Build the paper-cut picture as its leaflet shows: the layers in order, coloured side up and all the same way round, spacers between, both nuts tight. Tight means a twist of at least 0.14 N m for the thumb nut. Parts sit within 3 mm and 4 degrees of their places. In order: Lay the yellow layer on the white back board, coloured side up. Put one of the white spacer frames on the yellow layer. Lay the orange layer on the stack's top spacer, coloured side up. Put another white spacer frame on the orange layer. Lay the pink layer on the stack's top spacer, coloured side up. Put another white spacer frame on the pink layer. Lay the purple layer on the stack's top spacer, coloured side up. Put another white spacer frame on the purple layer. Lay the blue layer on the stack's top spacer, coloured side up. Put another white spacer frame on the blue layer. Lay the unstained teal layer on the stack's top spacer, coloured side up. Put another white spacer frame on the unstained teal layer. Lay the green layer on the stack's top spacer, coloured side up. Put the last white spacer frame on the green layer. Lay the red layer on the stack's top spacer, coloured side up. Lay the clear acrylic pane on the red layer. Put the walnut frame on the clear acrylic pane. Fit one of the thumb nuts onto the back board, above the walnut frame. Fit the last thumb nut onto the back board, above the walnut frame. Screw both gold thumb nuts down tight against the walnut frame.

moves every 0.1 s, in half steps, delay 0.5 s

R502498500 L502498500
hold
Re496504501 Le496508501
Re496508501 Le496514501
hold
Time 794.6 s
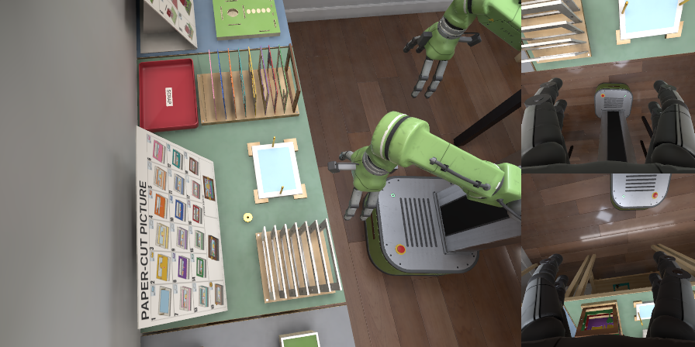C570 R619683394500600500499500400126t518426647i518574647m482574647r482426647e692642379 L565683310500600500501500600126t518574647i518426647m482426647r482574647e638640293

Re496504501 L502496498e496506501
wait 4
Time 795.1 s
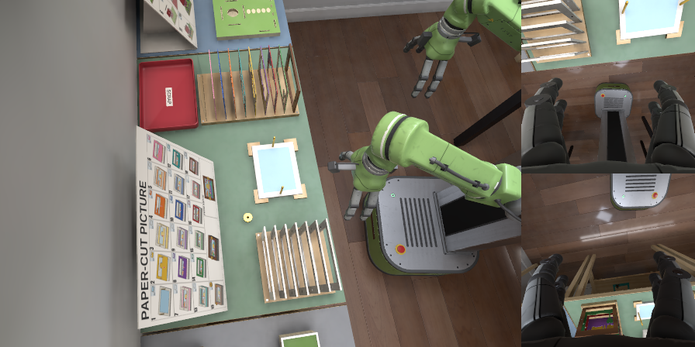C570 R619683394500600500499500400126t518426647i518574647m482574647r482426647e691643379 L565684310500600500501500600126t518574647i518426647m482426647r482574647e638642293

hold
R502506498e498508500 L502506500e498506500
R502520498e498520500 L502518500e498518500
R502530500e498530500 L504528499e500528500
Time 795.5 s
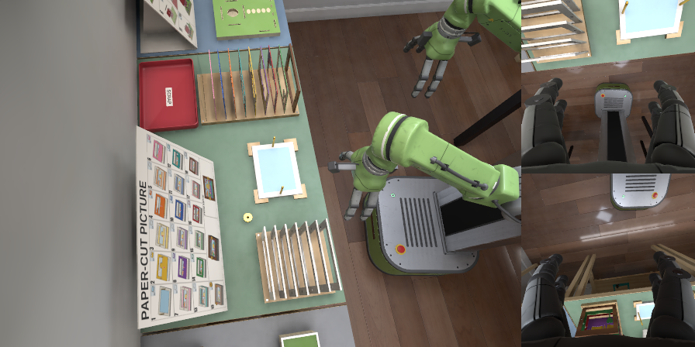C570 R619683394500600500499500400126t518426647i518574647m482574647r482426647e691644379 L565683310500600500501500600126t518574647i518426647m482426647r482574647e637643293

R502526500e498528500 L502526498e500526500
R502512500 L502514498e498514500
hold
hold
L504498499
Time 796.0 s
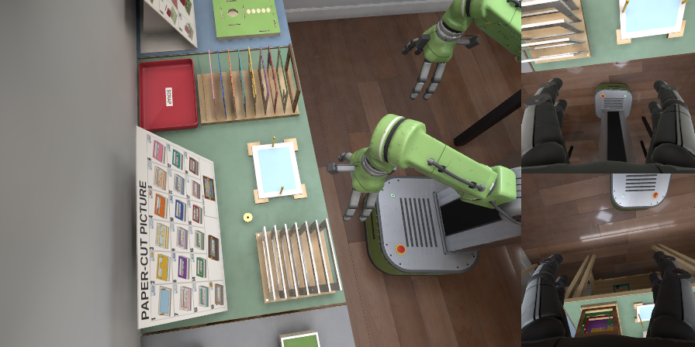C570 R619687394500600500499500400126t518426647i518574647m482574647r482426647e691647379 L565687310500600500501500600126t518574647i518426647m482426647r482574647e637647293

hold
hold
hold
Re494512501
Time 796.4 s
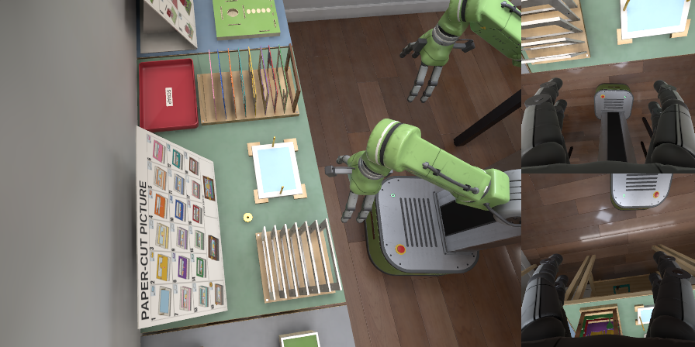C570 R619689394500600500499500400126t518426647i518574647m482574647r482426647e691649379 L565689310500600500501500600126t518574647i518426647m482426647r482574647e637648293

hold
hold
hold
hold
hold
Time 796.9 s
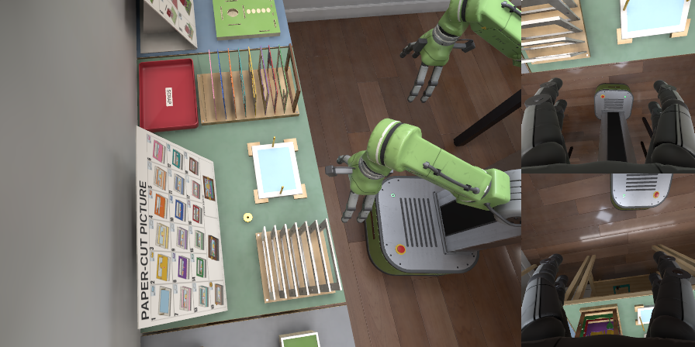C570 R619689394500600500499500400126t518426647i518574647m482574647r482426647e691649379 L565689310500600500501500600126t518574647i518426647m482426647r482574647e637648293

B505498501
B513494504
B522490507
B530487509
B537484511
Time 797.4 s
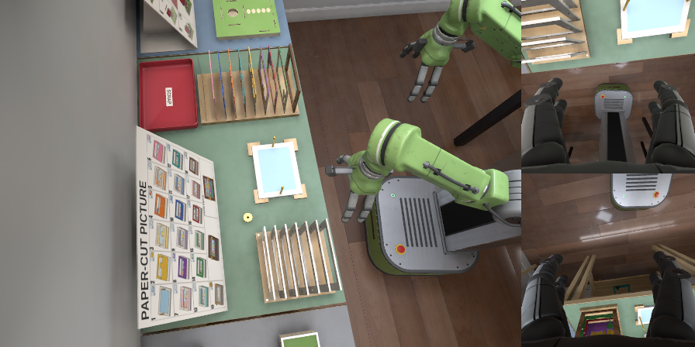C570 R619689394500600500499500400126t518426647i518574647m482574647r482426647e691651379 L565689310500600500501500600126t518574647i518426647m482426647r482574647e637649293

B544482513
B548480514
B551479515
B553478516
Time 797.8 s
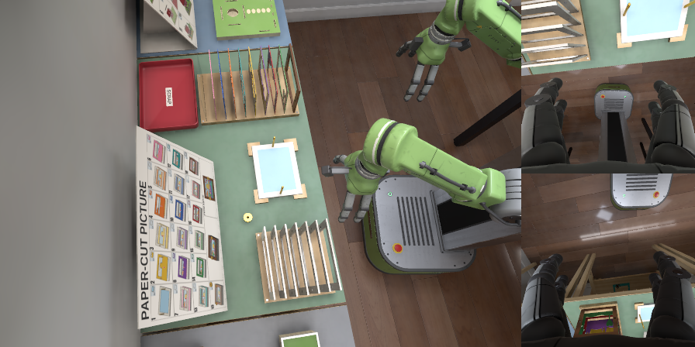C570 R613688395500600500500500400126t518426647i518574647m482574647r482426647e681651382 L560689311499600500500500600126t518574647i518426647m482426647r482574647e629649295

B554477516
B552478515
B549479514
B545481513
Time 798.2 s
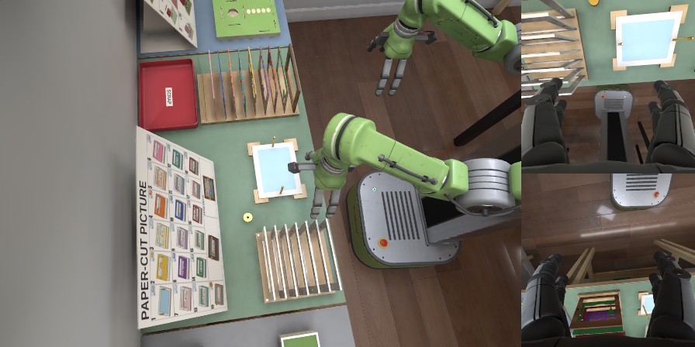C570 R590689400500600500504500400126t518426647i518574647m482574647r482426647e659651389 L541689313500600500496500600126t518574647i518426647m482426647r482574647e611649300

B540483512
B533486510
B526489507
B517492505
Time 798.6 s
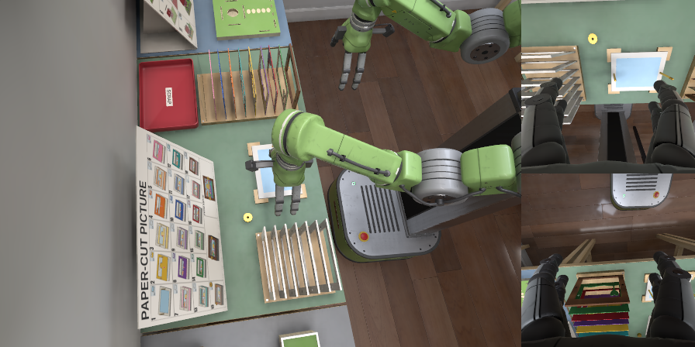C570 R564689404500600500509500400126t518426647i518574647m482574647r482426647e634651396 L519689315500600500491500600126t518574647i518426647m482426647r482574647e590649305

B508496503
hold
hold
hold
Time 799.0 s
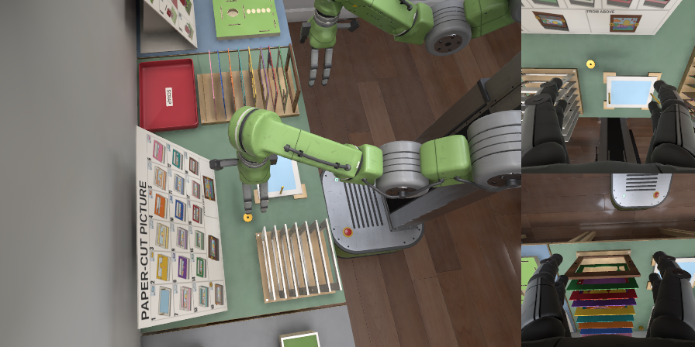C570 R547689406500600500512500401126t518426647i518574647m482574647r482426647e621651400 L504689316500600500488500599126t518574647i518426647m482426647r482574647e579649307

hold
hold
hold
hold
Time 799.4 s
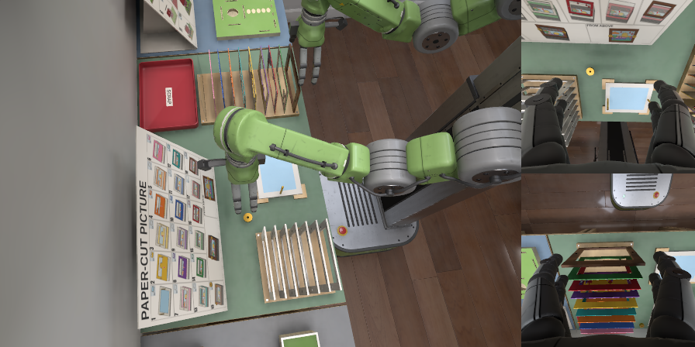C570 R542689406500600500513500401126t518426647i518574647m482574647r482426647e616651401 L500689316500600500487500599126t518574647i518426647m482426647r482574647e574649308

hold
hold
hold
Lt500503499i500497499m500497499r500503499
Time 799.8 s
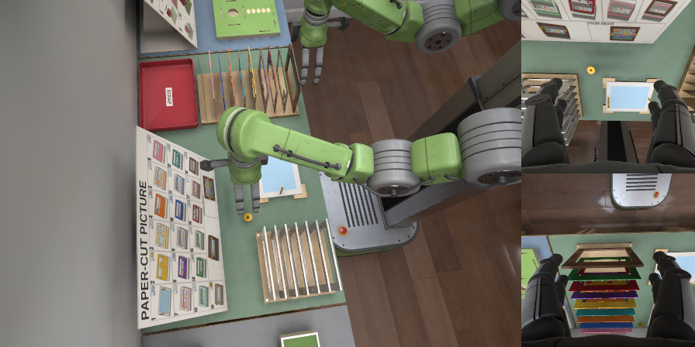C570 R542689406500600500513500401126t518426647i518574647m482574647r482426647e615651401 L500689315500600500487500599126t518574647i518426647m482426647r482574647e574649308

Lt500511494i500489495m500489495r500511495
Lt500520487i500480488m500480488r500520488
Lt500523483i500476484m500476484r500524484
Lt500516486i500482486m500482486r500518486
